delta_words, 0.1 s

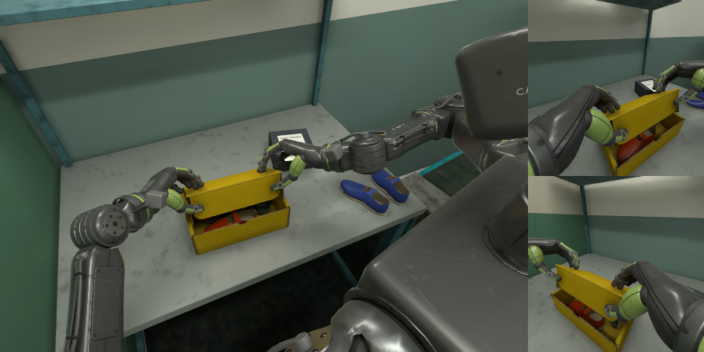R 14 503 500, -66 74 -17, -54 -30 79, 38, tips 16 19 125, 21 70 125, 4 73 126, -13 90 121, -27 69 109. L -141 505 443, 59 74 33, 15 30 -94, 40, tips 16 -18 125, 21 -73 125, 4 -73 126, -12 -82 122, -27 -70 109. Base. Camera 657, 0 71 71, 100 -1 0

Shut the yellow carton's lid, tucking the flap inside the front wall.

R right 1 down 14 near 2 tipaway 6 cw 1 tipleft 1 close 1t499501500i500500500m500499500r500500500l500500500 L right 2 down 15 tipaway 5 cw 1 tipleft 3 close 14t500498500i500499500m500504499r500500500l500500500 B500500500
